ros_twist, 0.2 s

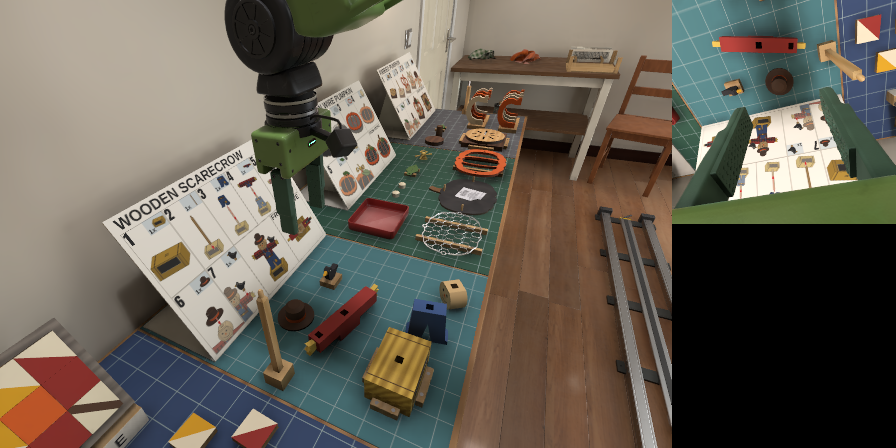R 990 -54 279, 0 0 -100, 0 100 0, 64. Camera 739 304 555, 40 -72 -56, -89 -46 -5

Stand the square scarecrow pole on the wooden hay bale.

twist: {linear: {x: 0.042, y: 0.196, z: -0.032}, angular: {x: 0.00, y: 0.00, z: 0.00}}
gripper: {position: 0.044}
